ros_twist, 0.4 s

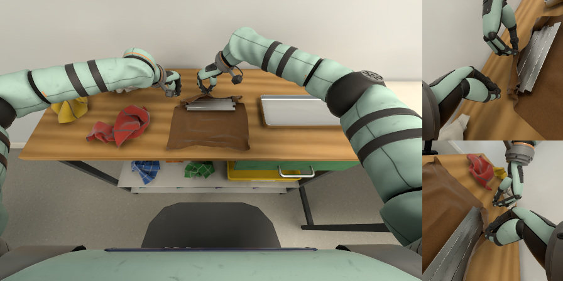R 570 15 907, 1 2 -100, 16 99 2, 0, tips 13 36 103, 17 46 105, 3 43 104. L 560 125 905, 2 -1 -100, -91 41 -2, 0, tips 12 -36 105, 18 -43 106, 3 -42 105. Base. Head 0 55. Camera 127 1 1354, 47 0 -88, 0 -100 0

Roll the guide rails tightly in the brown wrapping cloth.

right_twist: {linear: {x: 0.029, y: -0.002, z: -0.004}, angular: {x: 0.00, y: 0.01, z: -0.11}}
right_gripper: {position: 0.001}
right_thumb: {thumb_x: 0.000, thumb_y: 0.000, thumb_z: 0.000}
right_index: {index_x: 0.000, index_y: 0.000, index_z: 0.000}
right_middle: {middle_x: 0.000, middle_y: 0.000, middle_z: 0.000}
left_twist: {linear: {x: 0.000, y: 0.000, z: 0.000}, angular: {x: 0.00, y: 0.00, z: 0.00}}
left_gripper: {position: 0.000}
left_thumb: {thumb_x: 0.000, thumb_y: 0.000, thumb_z: 0.000}
left_index: {index_x: 0.000, index_y: 0.000, index_z: 0.000}
left_middle: {middle_x: 0.000, middle_y: 0.000, middle_z: 0.000}
cmd_vel: {linear: {x: 0.000, y: 0.000}, angular: {z: 0.000}}
head: {pan: 0.00, tilt: 0.00}
